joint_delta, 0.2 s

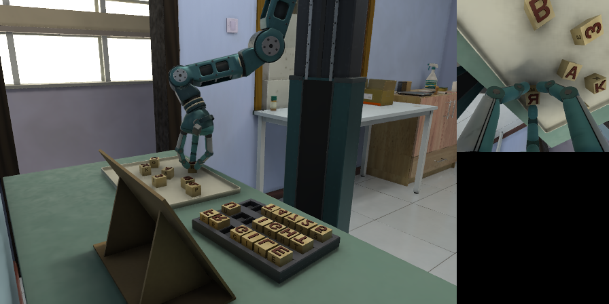R joints 34 9 68 22 -102 35, 359 -141 35, 10 -9 -99, 32 -94 12, 33, tips 0 -15 153, 14 8 153, -37 21 153. Torso joints 842. Base. Camera 960 600 332, -69 -68 -27, -70 71 1

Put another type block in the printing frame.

R500502491500506498499t500499500i501500500m501500500 B500500500
